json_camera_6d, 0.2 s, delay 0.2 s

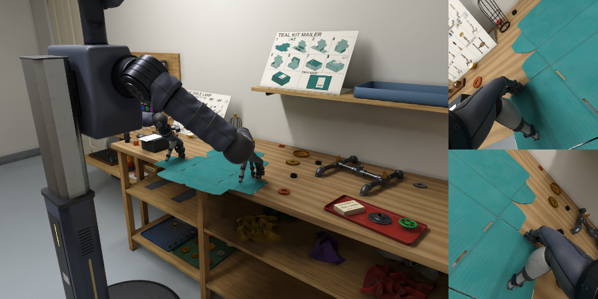R 103 123 1391, -9 98 20, 58 -11 80, 96, tips 15 -11 123, 21 105 125, 4 106 126, -13 106 122, -28 104 103. L -251 42 1637, -9 97 20, -59 11 -80, 96, tips 15 11 123, 21 -105 124, 4 -105 125, -12 -106 122, -28 -104 103. Base. Camera 1381, -1 -94 -33
{"right": {"position": [0.103, 0.123, 1.391], "rotation": [-0.807, -0.184, 0.561, 0.585, -0.111, 0.804], "gripper": 0.096, "thumb": [0.015, -0.011, 0.123], "index": [0.021, 0.105, 0.125], "middle": [0.004, 0.106, 0.126], "ring": [-0.013, 0.106, 0.122], "little": [-0.028, 0.104, 0.103]}, "left": {"position": [-0.251, 0.042, 1.637], "rotation": [0.803, 0.194, -0.563, -0.589, 0.111, -0.801], "gripper": 0.096, "thumb": [0.015, 0.011, 0.123], "index": [0.021, -0.105, 0.124], "middle": [0.004, -0.105, 0.125], "ring": [-0.012, -0.106, 0.122], "little": [-0.028, -0.104, 0.103]}, "base": [0.000, 0.000, 0.000]}

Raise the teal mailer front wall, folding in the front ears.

{"right": {"position": [0.086, 0.097, 1.403], "rotation": [-0.871, -0.156, 0.466, 0.487, -0.145, 0.861], "gripper": 0.073, "thumb": [0.015, 0.010, 0.124], "index": [0.021, 0.084, 0.126], "middle": [0.004, 0.106, 0.125], "ring": [-0.012, 0.084, 0.122], "little": [-0.027, 0.087, 0.109]}, "left": {"position": [-0.233, 0.021, 1.602], "rotation": [0.832, 0.187, -0.523, -0.554, 0.216, -0.804], "gripper": 0.093, "thumb": [0.015, 0.007, 0.124], "index": [0.021, -0.101, 0.125], "middle": [0.004, -0.102, 0.125], "ring": [-0.013, -0.102, 0.122], "little": [-0.028, -0.101, 0.104]}, "base": [0.000, 0.000, 0.000]}
